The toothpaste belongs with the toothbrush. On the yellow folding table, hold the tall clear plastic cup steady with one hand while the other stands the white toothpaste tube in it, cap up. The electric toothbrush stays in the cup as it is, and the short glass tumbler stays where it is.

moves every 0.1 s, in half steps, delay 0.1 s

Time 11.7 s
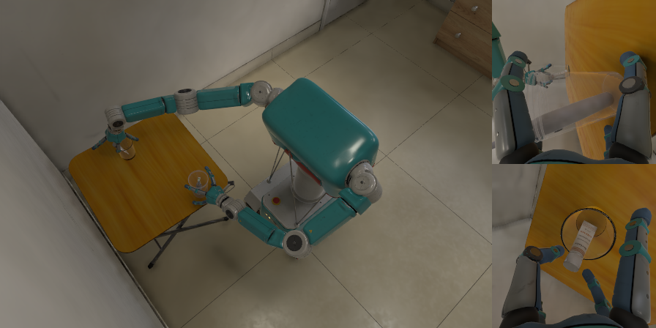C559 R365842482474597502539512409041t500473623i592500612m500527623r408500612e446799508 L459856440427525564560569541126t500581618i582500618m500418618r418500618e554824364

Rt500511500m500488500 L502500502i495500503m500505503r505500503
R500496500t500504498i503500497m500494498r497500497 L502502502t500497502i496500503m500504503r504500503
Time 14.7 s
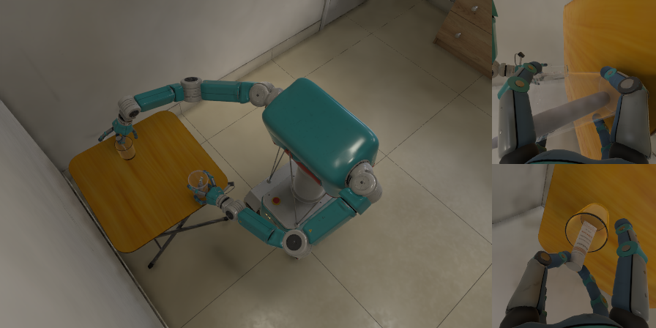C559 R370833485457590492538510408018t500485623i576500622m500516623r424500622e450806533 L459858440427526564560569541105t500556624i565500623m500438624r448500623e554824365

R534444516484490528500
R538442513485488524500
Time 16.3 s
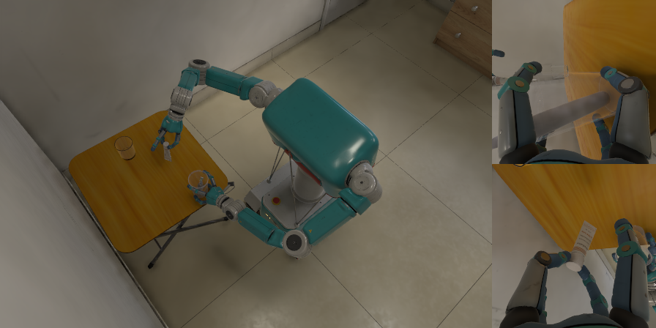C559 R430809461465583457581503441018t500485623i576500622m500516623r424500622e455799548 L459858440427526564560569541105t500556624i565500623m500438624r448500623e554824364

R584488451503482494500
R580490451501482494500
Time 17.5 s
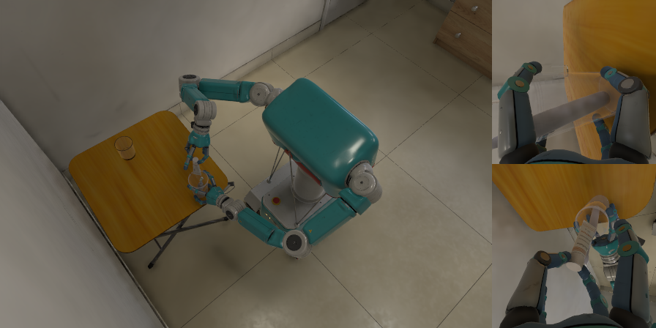C559 R458810445478586455590500457017t500485623i575500622m500516623r425500622e448800528 L459858440427526564560569541105t500556624i565500623m500438624r448500623e554825364

R500520498504480497500
R502524500504476497500
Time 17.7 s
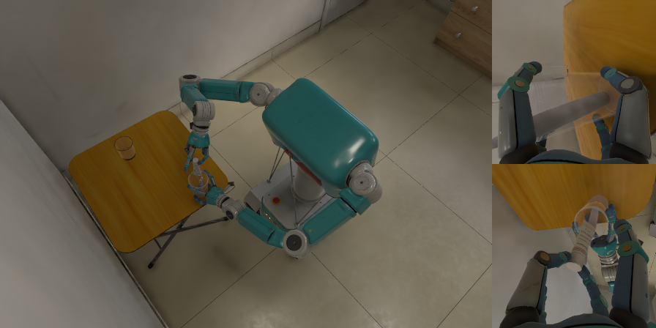C559 R458811444481587454592500461017t500485623i575500622m500516623r425500622e448801529 L459858440427526564560569541105t500556624i565500623m500438624r448500623e554825364

R502534502502478498500
R500546502502484498500e512534515
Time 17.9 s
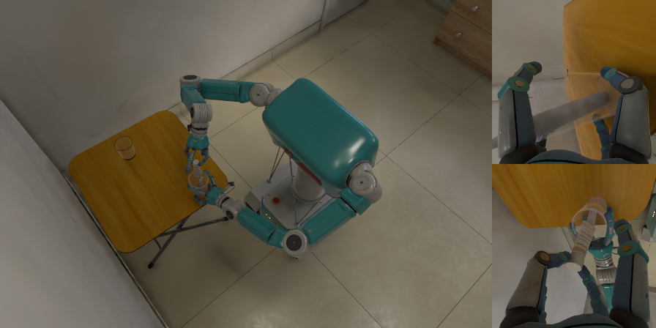C559 R458814444486588454595499469017t500485623i575500622m500516623r425500622e449802530 L459858440427526564560569541105t500556624i565500623m500438624r448500623e554825364

R500554500
R500556500
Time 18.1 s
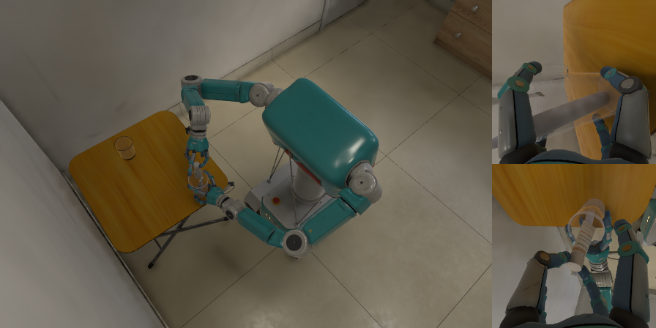C559 R458820444489588454597499475017t500485623i575500622m500516623r425500622e450806531 L459858440427526564560569541105t500556624i565500623m500438624r448500623e554824365

R502556502
R502556502
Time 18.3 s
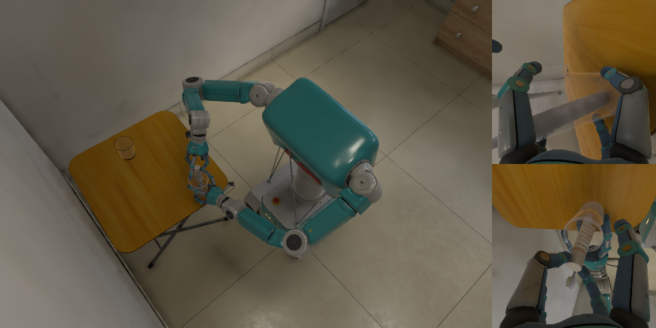C559 R458824444490588454597499476017t500485623i575500622m500516623r425500622e451809533 L459858440427526564560569541105t500556624i565500623m500438624r448500623e554824365

R502550502
R502542502
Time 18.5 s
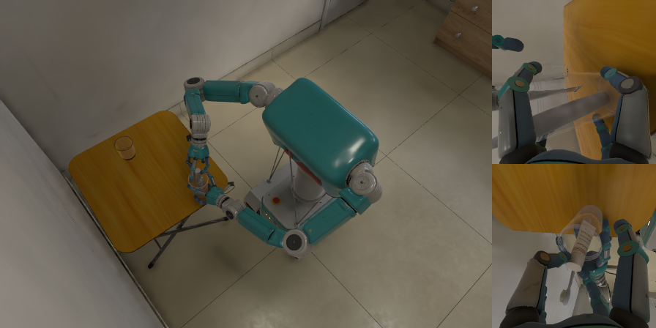C559 R458832444490588454597499476017t500485623i575500622m500516623r425500622e453812535 L459858440427526564560569541105t500556624i565500623m500438624r448500623e554824365

R502532502
R500522500
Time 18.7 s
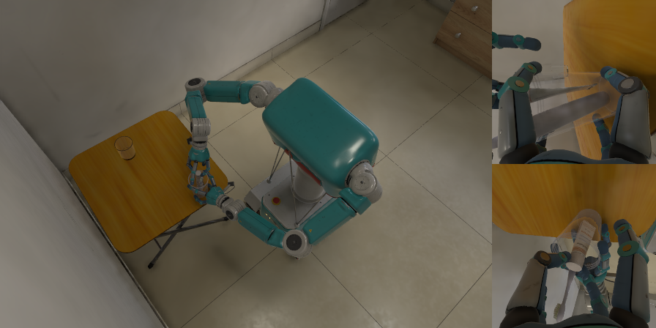C559 R458837444490588454597499476017t500485623i575500622m500516623r425500622e454815536 L459858440427526564560569541105t500556624i565500623m500438624r448500623e554824365

R500516500
R502510502
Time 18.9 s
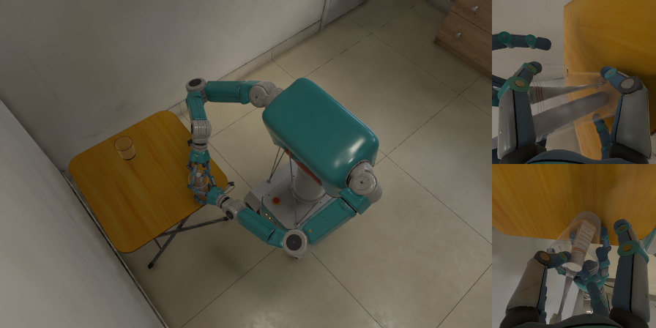C559 R458840444490588454597499476017t500485623i575500622m500516623r425500622e454816537 L459858440427526564560569541105t500556624i565500623m500438624r448500623e554824365

R502504502
hold
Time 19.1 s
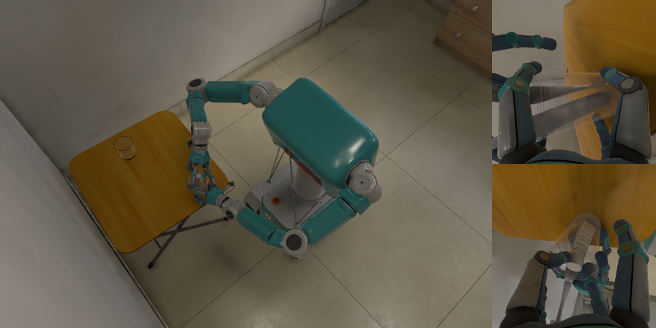C559 R458842444490588454597499476017t500485623i575500622m500516623r425500622e455817537 L459858440427526564560569541105t500556624i565500623m500438624r448500623e554824365

hold
hold
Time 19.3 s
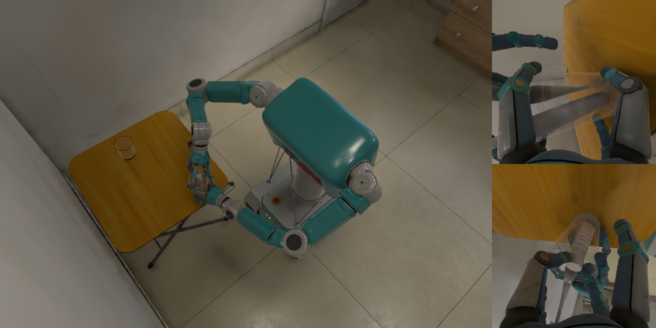C559 R458842444490588454597499476017t500485623i575500622m500516623r425500622e455817537 L459858440427526564560569541105t500556624i565500623m500438624r448500623e554824365

Rt500504498m500493497
Rt500501500m500499500
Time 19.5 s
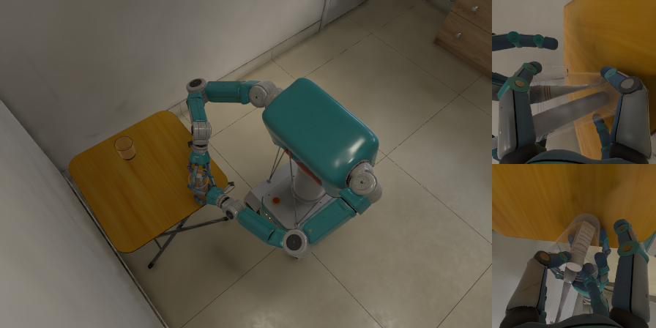C559 R458842444490588454597499476018t500485623i575500622m500516623r425500622e455817537 L459858440427526564560569541105t500556624i565500623m500438624r448500623e554824365

Rt500499500m500502500
Rt500498500m500503500
Rt500496499m500503499
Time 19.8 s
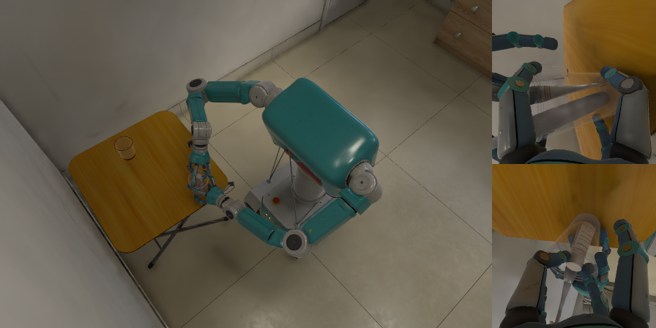C559 R458842444490588454597499476021t500484623i575500622m500518623r425500622e455817537 L459858440427526564560569541105t500556624i565500623m500438624r448500623e554824365

Rt500494500i506500497m500505500r494500497
Ri511500494m500504500r489500494
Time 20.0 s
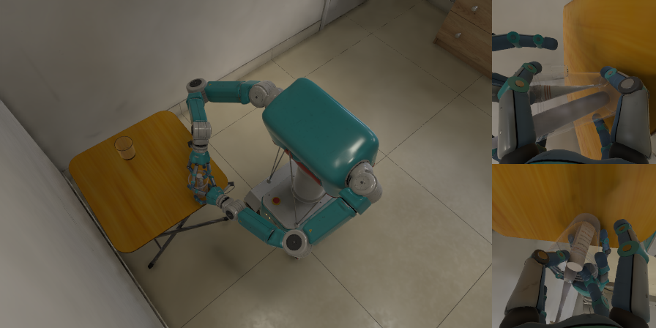C559 R458842444490588454597499476025t500481623i575500622m500520623r425500622e455817537 L459858440427526564560569541105t500556624i565500623m500438624r448500623e554824365

Ri512500493r488500493
Rt500498500i513500491r487500491
